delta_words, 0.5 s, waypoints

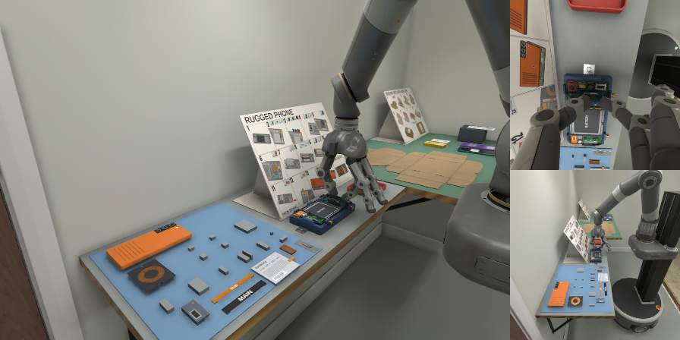R 231 323 737, 0 100 -1, 73 0 -69, 13, tips 0 -19 176, 30 106 172, 0 18 178, -30 100 174. Base. Camera 1183, 0 33 94, 100 1 0

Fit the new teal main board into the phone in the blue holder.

R down 2 tipaway 0 close 13t500505499i500505496m500493498r500500499 B500500500
